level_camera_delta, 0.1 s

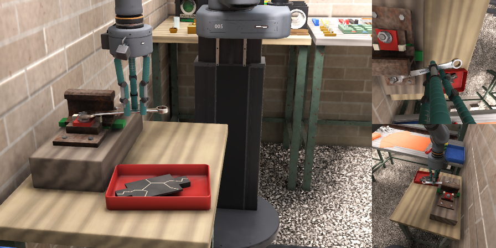R -129 377 1048, 0 100 0, 79 -1 61, 28. Base. Camera 521, 0 37 93, 100 1 0

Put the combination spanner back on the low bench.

R496500498499499500472
